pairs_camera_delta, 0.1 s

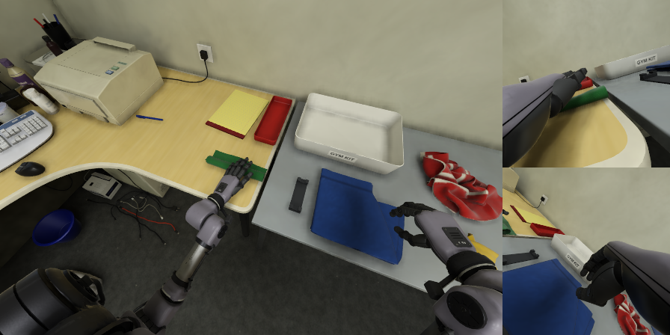R 384 142 487, -1 13 99, -1 -99 13, 22, tips 15 28 124, 22 66 126, 5 65 125, -12 66 121, -32 66 110. L -22 74 749, 55 8 83, -22 98 4, 29, tips 55 -104 74, 30 -143 97, 5 -153 102, -20 -144 98, -44 -122 85. Base. Camera 676, 0 -52 -85

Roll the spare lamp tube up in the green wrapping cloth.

R: position x=+0 y=+0 z=+0 rotation rx=+0.0 ry=+0.0 rz=+0.0 grip=+1 thumb thumb_x=+0 thumb_y=+0 thumb_z=+0 index index_x=+0 index_y=+0 index_z=+0 middle middle_x=+0 middle_y=+0 middle_z=+0 ring ring_x=+0 ring_y=+0 ring_z=+0 little little_x=+0 little_y=-1 little_z=+0 | L: position x=-2 y=+3 z=-2 rotation rx=-0.1 ry=+0.2 rz=+0.1 grip=+1 thumb thumb_x=+0 thumb_y=+0 thumb_z=+0 index index_x=+0 index_y=+0 index_z=+0 ring ring_x=+0 ring_y=+0 ring_z=+0 little little_x=+0 little_y=+1 little_z=+1 | base forward=+0 left=+0 turn_left=+0.0
